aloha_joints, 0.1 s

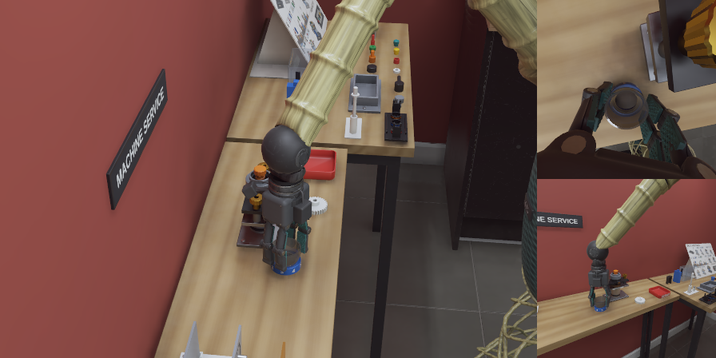R joints 141 -4 33 105 -28 -42 82, 661 79 39, 0 -1 -100, -54 -84 1, 55. Torso joints 497. Camera 585 1256 1002, 8 -83 -56, -100 -9 -1
[2.454, -0.065, 0.572, 1.837, -0.481, -0.741, 1.439, 0.50, 0.497]

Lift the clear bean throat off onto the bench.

[2.454, -0.065, 0.572, 1.837, -0.481, -0.742, 1.439, 0.46, 0.497]
